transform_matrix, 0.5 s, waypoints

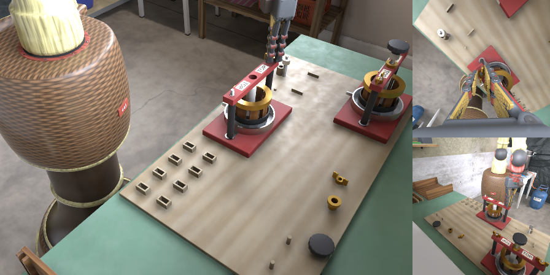R 593 173 962, -1 1 -100, 48 -88 -1, 17. Camera 662 -780 1530, -19 70 -69, 96 26 0
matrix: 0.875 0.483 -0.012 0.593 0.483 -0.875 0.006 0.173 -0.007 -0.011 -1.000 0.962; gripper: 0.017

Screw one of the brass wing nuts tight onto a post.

matrix: 0.876 0.483 -0.009 0.594 0.483 -0.876 0.006 0.173 -0.005 -0.010 -1.000 0.963; gripper: 0.050
